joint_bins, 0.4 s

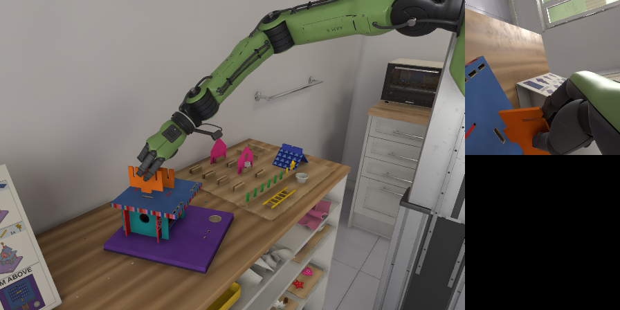R joints -34 78 80 -1 37, 422 -630 1067, 30 -53 -79, 91 40 8, 0, tips 14 40 124, 24 54 126, 6 55 125, -10 43 55. Torso joints 922. Base. Camera 893 -22 1439, -74 -55 -39, -60 80 3

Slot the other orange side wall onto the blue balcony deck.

128 128 128 128 128 0 128 128 128 128 128 128 128 128 128 128 128 128 108 128 128 128
